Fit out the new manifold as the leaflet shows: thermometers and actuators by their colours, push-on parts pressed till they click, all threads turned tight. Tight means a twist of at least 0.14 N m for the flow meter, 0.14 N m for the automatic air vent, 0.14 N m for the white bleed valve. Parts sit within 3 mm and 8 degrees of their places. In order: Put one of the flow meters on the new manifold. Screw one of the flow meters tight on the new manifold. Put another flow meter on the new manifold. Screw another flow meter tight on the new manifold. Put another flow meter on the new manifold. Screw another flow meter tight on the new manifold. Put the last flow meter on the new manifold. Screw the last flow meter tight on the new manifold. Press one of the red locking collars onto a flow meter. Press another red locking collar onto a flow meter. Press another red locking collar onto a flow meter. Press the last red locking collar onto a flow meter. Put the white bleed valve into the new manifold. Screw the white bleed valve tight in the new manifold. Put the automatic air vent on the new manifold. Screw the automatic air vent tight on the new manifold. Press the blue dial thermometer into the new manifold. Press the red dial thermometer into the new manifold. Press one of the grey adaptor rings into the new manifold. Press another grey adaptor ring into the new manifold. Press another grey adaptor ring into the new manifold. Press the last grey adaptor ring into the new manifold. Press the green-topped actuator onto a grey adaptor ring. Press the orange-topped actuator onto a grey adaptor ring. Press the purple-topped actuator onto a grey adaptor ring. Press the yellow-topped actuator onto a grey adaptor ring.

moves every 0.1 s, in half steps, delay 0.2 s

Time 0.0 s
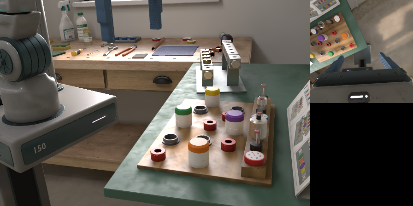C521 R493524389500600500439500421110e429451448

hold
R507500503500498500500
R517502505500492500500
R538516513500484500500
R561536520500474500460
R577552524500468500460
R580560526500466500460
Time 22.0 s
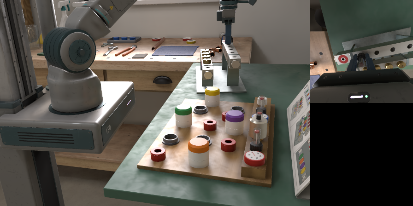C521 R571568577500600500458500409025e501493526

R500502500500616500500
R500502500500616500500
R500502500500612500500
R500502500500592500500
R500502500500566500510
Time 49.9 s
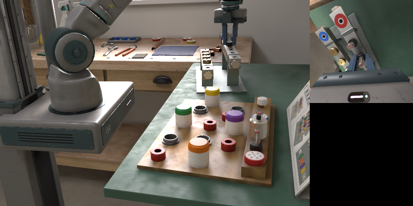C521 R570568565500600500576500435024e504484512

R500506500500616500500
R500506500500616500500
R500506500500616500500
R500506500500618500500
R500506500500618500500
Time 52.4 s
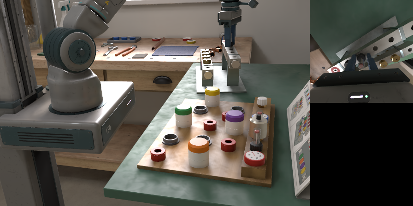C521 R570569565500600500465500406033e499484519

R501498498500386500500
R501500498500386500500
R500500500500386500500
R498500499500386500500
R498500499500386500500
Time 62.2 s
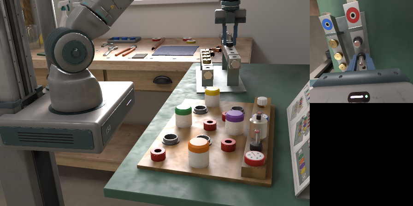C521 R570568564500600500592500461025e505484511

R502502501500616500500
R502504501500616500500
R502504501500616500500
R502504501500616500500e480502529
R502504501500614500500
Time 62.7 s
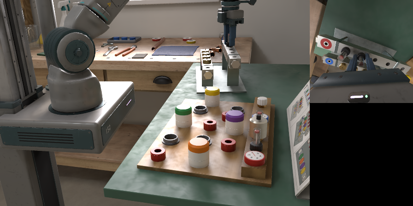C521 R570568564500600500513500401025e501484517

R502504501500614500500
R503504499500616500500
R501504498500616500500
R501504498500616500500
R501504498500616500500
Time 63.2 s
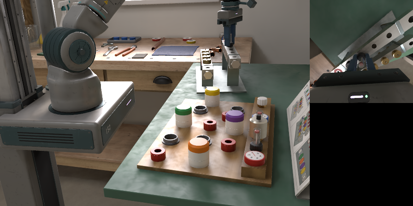C521 R570568565500600500422500438025e496485523

R501504498500612500500
R501504498500592500500
R501504498500566500510
R501504498500534500508
R501504498500504500500
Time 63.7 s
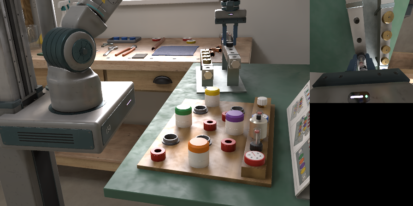C521 R570568565501600500403501525025e493486528

R500500500500474500500
R498500499500450500500
R498500499500420500500
R500500500500398500500
R501498498500388500500
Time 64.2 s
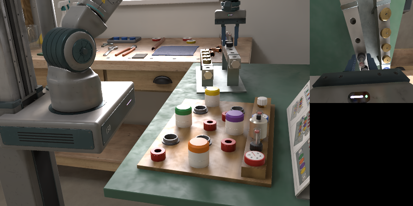C521 R570569564500600500401500510033e494486526

R501498498500386500500
R500498500500386500500
R500500500500386500500
R500500500500386500500
R500500500500386500500
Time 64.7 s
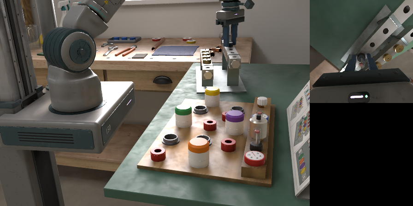C521 R570569564500600500438500421033e498484520

R500498500500386500500
R500498500500386500500
R501498498500386500500
R501500498500386500500
R500500500500386500500
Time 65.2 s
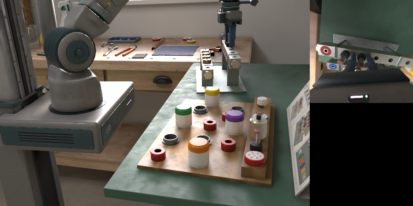C521 R570569565500600500535500406033e502484514

R498500499500386500500e510502485
R498500499500386500500
R500500500500386500500
R500500500500386500500
R501500498500390500500
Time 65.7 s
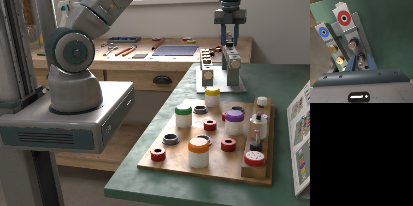C521 R570569564500600499598500481033e506485509

R498500499500408500500
R500500500500432500500
R500500500500464500500
hold
hold
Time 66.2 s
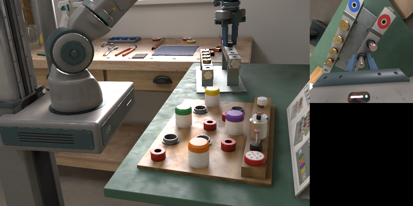C521 R570569564500600499582500557033e509486506

R500498500500500500489
hold
R500500500
hold
R500500500500500500496
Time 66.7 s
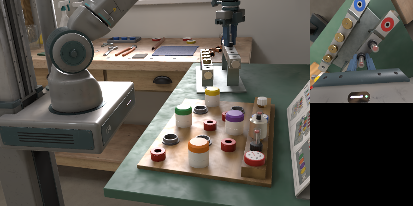C521 R570569564500600499581500559024e509486506

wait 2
R500500500500524500500
R500500500500550500500
R500500500500580500500
R500500500500600500500
R500500500500612500500
R500500500500616500500
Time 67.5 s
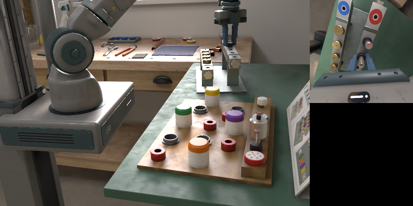C521 R570569564500600499599500511024e507485508

R500500500501616498500
R502500501501616498500
R502500501500614500500
R502500501500614500500
R502500501500616500500
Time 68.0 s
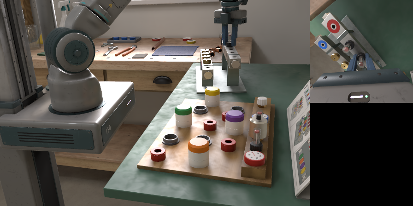C521 R570569564500600499561500421024e503484514

R502502501500616500500
R502502501500616500500
R502502501500616500500
R502502501500616500500
R501502498500614500500
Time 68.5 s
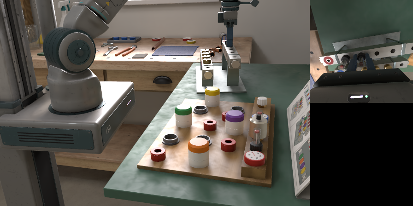C521 R570569565500600500462500407024e499484519

R501502498500614500500
R501502498500616500500
R501502498500616500500
R501502498498612499500e482510529
R501502498500592500500
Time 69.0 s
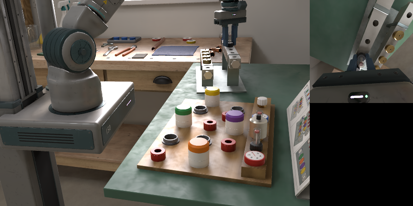C521 R570569565500600500401500485024e495485525

R501502498500566500510
R501502498500534500508
R500502500500504500500
R499500502500474500500
R498498499500450500500
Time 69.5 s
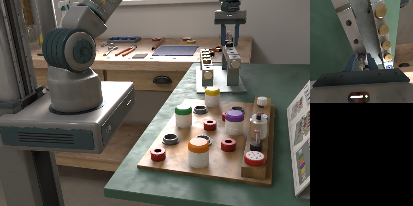C521 R570569564500600500406500533032e493487528

R501498498500420500500
R501500498500398500500
R500500500500388500500
R500498500500386500500
R500498500500386500500
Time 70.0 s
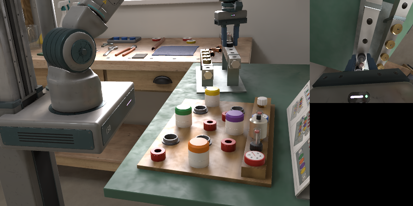C521 R570569564500600500407500462032e496485524

R500500500500386500500
R500500500500386500500
R500498500500386500500
R500498500500386500500
R500500500500386500500
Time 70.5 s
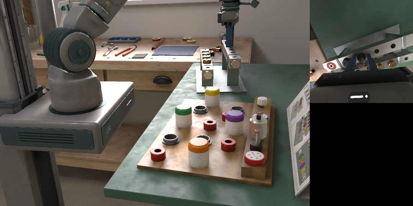C521 R570569565500600499484499401032e500484518

R501500498500386500500
R499498497500386500500
R498498499500386500500
R500500500500386500500
R500500500500386500500
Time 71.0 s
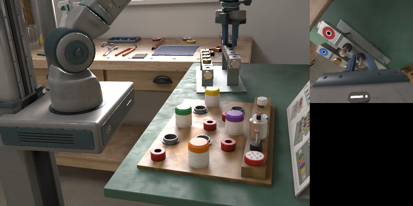C521 R570569564500600499576499435032e504484512

R500500500500386500500
R498500499500386500500
R500500500500388500500
R501500498500408500500
R501500498500434500500
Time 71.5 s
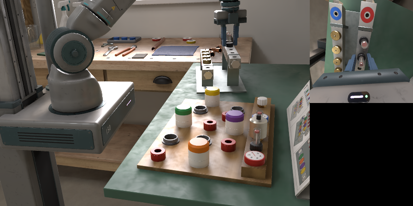C521 R570569565500600500595500531032e508485507

R498500499500464500500
hold
R500500500500498500500
R500498500500500500489
hold
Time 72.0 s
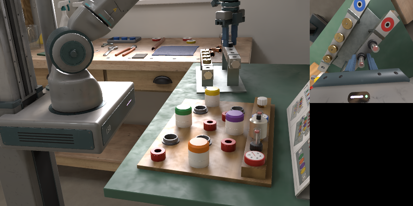C521 R570569564500600500581500559032e510486505

hold
hold
R500500500500500500496
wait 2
R500500500500524500500
R500500500500550500500e488494514
R500500500500580500500
R500500500500602500500
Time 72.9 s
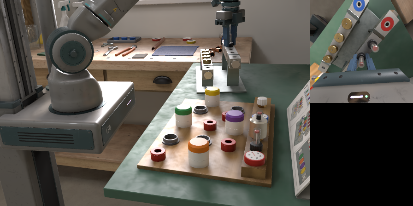C521 R570569564500600500587500550025e509486506

R500500500500612500500
R500500500500614500500
R500500500500616500500
R502500501500616500500
R502500501500616500500
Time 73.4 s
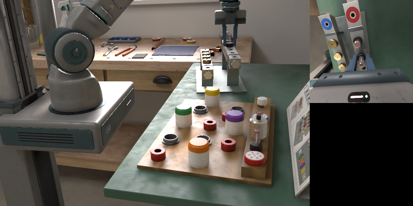C521 R570569564500600500592500461025e504484512

R502500501500616500500
R502500501500616500500
R502500501500614500500
R502500501500614500500
R502500501500616500500
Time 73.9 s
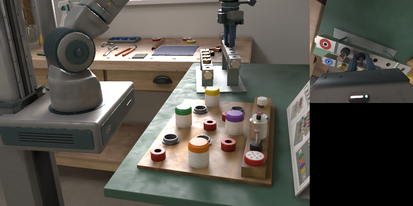C521 R570569564500600499513499401025e500484517

R502502501501616498500
R500502500501616498500
R500502500500618500504
R500502500500618500500
R500502500500618500500
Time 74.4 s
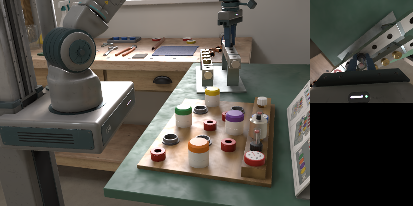C521 R570569564501600500422500437025e497485523

R500502500500614500500
R500502500500596500500
R500500500500570500500
R501500498500540500500
hold
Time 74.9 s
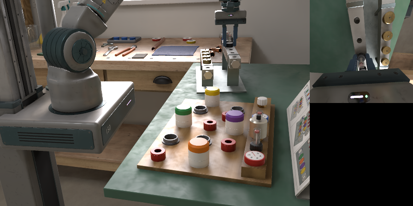C521 R570569565500600500403501524025e493486528

hold
hold
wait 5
R501500498500502500512
hold
hold
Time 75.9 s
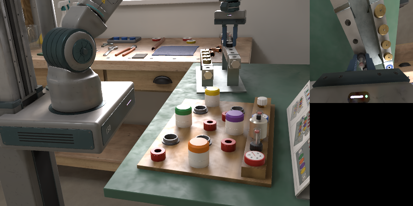C521 R570569565500600500406500535026e493487528

hold
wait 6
R498488499
R498476495500496500500
R497474471500484500500e490480487
R495484442500468500500
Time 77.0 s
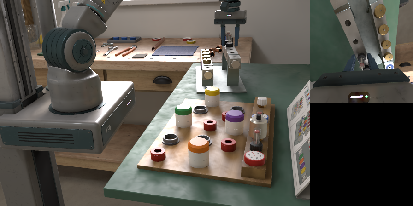C521 R570568564500600500407500536036e493486527

R492492406500448500500
R492494380500432500500
R491498367500426500500
R489502364500424500500
R489504366500424500500
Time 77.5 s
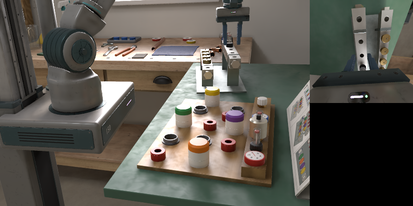C521 R569564543500600500400500495036e490474514

R488504364500424500500
R488506364498424499500
R489506364497422501500
R491506367497422501500
R491508365500424500500
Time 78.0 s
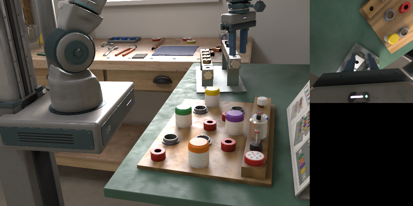C521 R566566508501600500426501433036e489464494

R489508364500424500500
R489508364500424500500
R489510364498424499500
R489512364498422499500
R489512364497422501500
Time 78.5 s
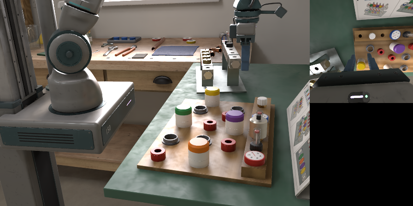C521 R563568473501600500485500401036e489462476

R491514367499424502500
R490516373500428500500
R489518386500434500500
R493516415498452499500
R497514447498470499500
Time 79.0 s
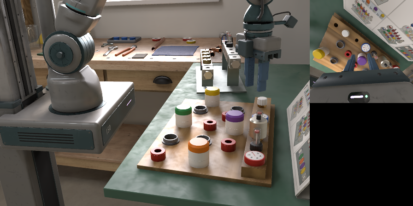C521 R561572439500600500549500413036e491464459

R500508478498486499500
hold
R500500500500500500500
hold
hold
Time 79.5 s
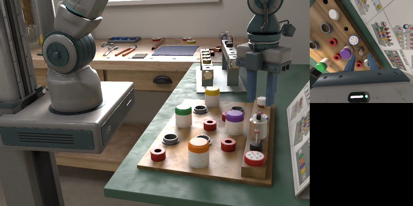C521 R560574429500600499565499424036e492465456

hold
hold
R498516499
R498536499
R500560500
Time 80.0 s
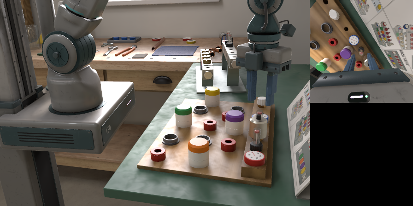C521 R560575429500600500565499424036e493466455

R501572498e537528493
R500564500
R500544500
R500520500
hold
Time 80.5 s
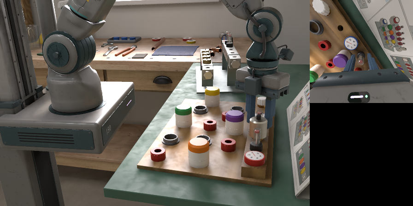C521 R560590429500600500565500424036e500471454

hold
hold
R500500500500500500463
hold
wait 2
R499492502
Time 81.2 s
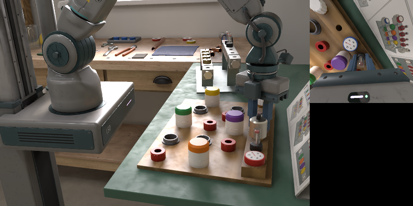C521 R560591429500600500565500424024e500472453

R499480502
R500464500
R500452500
R500452511500496500500
R503458531500490500500
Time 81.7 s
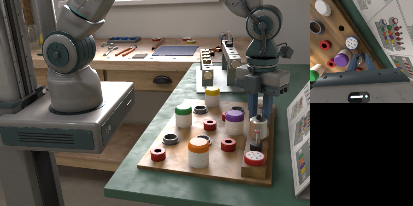C521 R560584429500600500565500424024e497469455

R503464562500480500500
R507464591500470500500
R507464613500462500500
R509464622499458502500
R511466625500458500500
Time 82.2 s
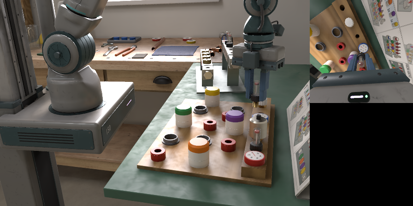C521 R561574447501600500579499439024e491464462

R511468625500458500500
R509470624502460501500
R511472625502458501500
R510472627500458500500
R510474627500458500500
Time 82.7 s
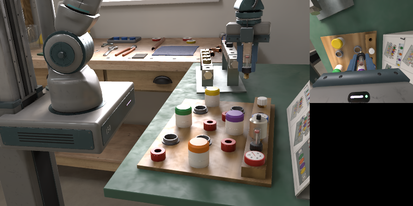C521 R564566479500600500596500473024e489462471

R508476626500458500500
R511478625500458500500
R510478627500458500500
R509480628502458501500e525520546
R509486628502458501500
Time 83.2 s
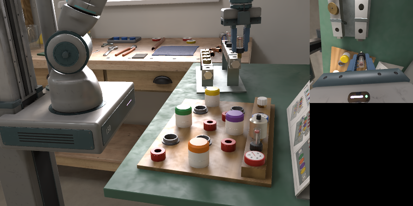C521 R566560512500600499599500511024e492464481

R510490627500458500500
R509498622500458500500
R511506614501462498500
R508516589503470499500
R505524553502482501500
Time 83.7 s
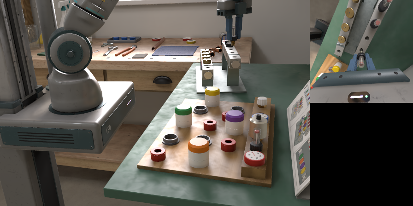C521 R568558545500600499589501546024e501473495

R502522522500492500500
R500512506
hold
hold
hold
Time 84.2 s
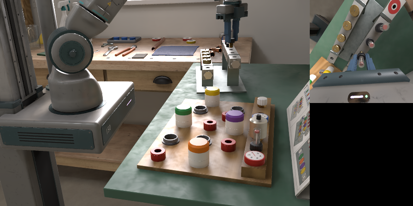C521 R569562552500600499584500554024e504477499

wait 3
R501506498
R501514498
R501520498
R500522500
R500520500
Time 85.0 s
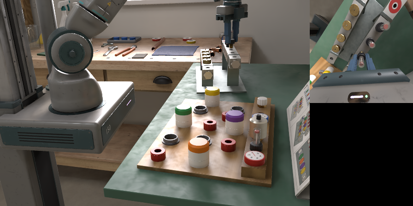C521 R569564552500600499584500554024e505478499

R500516500
R500510500
R500504500503500499500
hold
hold
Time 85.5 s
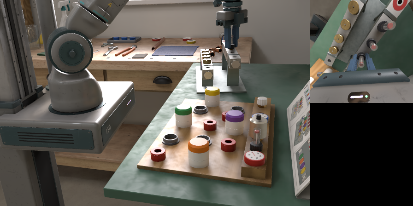C521 R569568552500600499584500554024e506479499

R500504500501522498500
R500504500501548498500
R500504500500580500500
R500504500500602500500
R500504500501614498500
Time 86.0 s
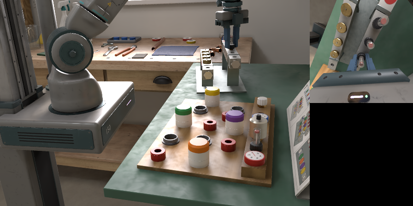C521 R569568552500600499597500525024e504478501

R502504501500616500500
R502504501500618500500
R502504501501618498500
R502504501500618500500
R502504501500616500500
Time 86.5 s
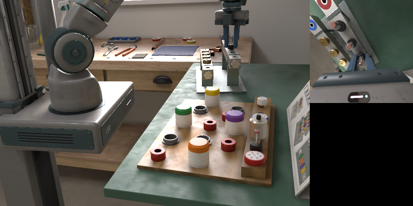C521 R569568552500600500572500430024e500477507

R502504501500616500500
R502504501500618500500
R502504501500618500500e482504534
R503506499500616500500
R503506499500616500500
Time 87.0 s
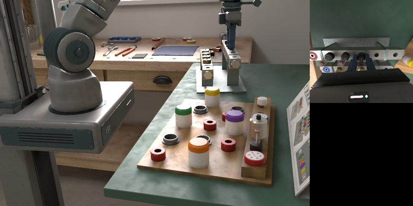C521 R569568552500600500477500403024e496478513

R503506499500618500500
R503506499500618500500
R501506498500618500500
R501506498500616500500
R501506498500612500500
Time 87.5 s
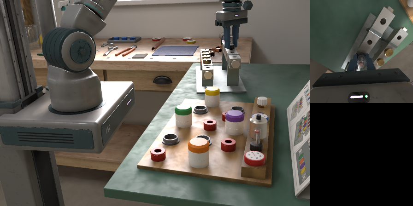C521 R569568552500600500405500470024e492479520

R501506498500594500500
R501506498500570500510
R501506498500536500509
R499506497500504500500
R498500499500474500500
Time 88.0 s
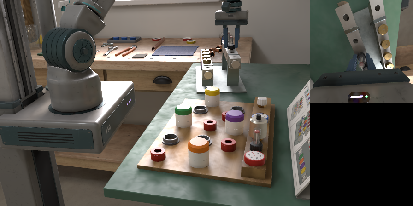C521 R569569552500600500408500539033e490481525

R500498500500450500500
R502498501500422500500
R500498500500400500500
R498498499500390500500
R499500497500386500500
